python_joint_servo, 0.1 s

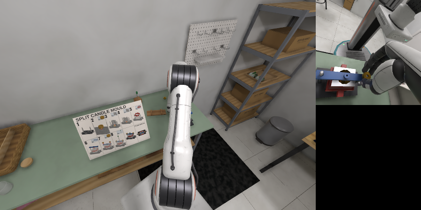R joints 42 43 82 -39 112 139, 405 -353 137, 2 0 -100, -79 62 -2, 17, tips 20 45 177, 33 81 177, 8 85 178, -14 61 79, -31 60 72. Torso joints 573. Base. Head -36 45. Camera -1 118 842, 57 -42 -70, -59 -81 0
arm.servo_j([0.741, 0.747, 1.429, -0.676, 1.953, 2.434])
arm.gripper.move(0.017)
arm.move_thumb(0.020, 0.045, 0.177)
arm.move_index(0.033, 0.081, 0.177)
arm.move_middle(0.008, 0.085, 0.178)
arm.move_ring(-0.014, 0.061, 0.079)
arm.move_little(-0.031, 0.060, 0.072)
torso.move(0.573)
base.move(0.000, 0.000, 0.000)
head.move(-0.630, 0.786)

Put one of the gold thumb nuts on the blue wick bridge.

arm.servo_j([0.743, 0.747, 1.432, -0.674, 1.949, 2.434])
arm.gripper.move(0.018)
arm.move_thumb(0.020, 0.044, 0.177)
arm.move_index(0.034, 0.083, 0.177)
arm.move_middle(0.008, 0.086, 0.178)
arm.move_ring(-0.014, 0.061, 0.080)
arm.move_little(-0.030, 0.059, 0.073)
